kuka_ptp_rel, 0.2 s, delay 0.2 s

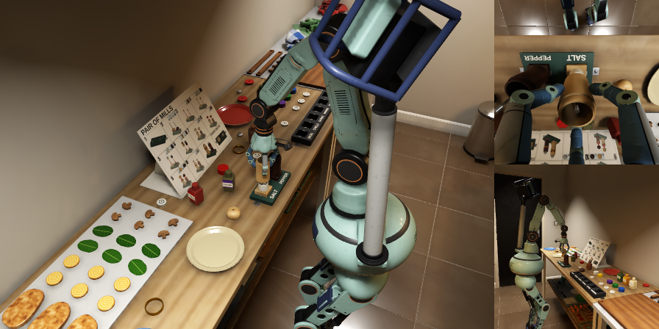R joints 21 5 137 5 32 -72, 286 -114 135, 0 0 -100, 69 72 0, 45, tips 0 -30 146, 26 15 147, -28 16 146. Torso joints 294. Base. Camera 86 1043 1088, 17 -76 -63, -98 -21 -1

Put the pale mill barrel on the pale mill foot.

PTP_REL {A1 0.06, A2 0.38, A3 0.31, A4 0.11, A5 -0.69, A6 -0.18}
GRIP(30.8)
